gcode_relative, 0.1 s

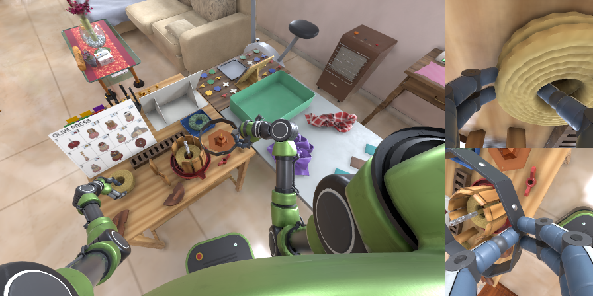R 488 -203 1102, 30 23 -92, -60 -71 -37, 0, tips 0 -7 145, 12 7 146, -12 7 146. L 555 414 800, 11 -30 -95, 96 27 2, 38, tips 0 27 144, 12 -28 146, -12 -30 146. Base. Camera 99 -19 1757, 49 -14 -86, -28 -96 0

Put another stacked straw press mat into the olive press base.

T2 G91 G1 X0.0 Y0.0 Z0.0 A0.0 B0.0 C0.0 S22.4
T2 M100 (thumb) 0.0 -2.6 -1.3
T2 M100 (index) 0.0 3.8 -0.7
T2 M100 (middle) 0.0 3.8 -1.5
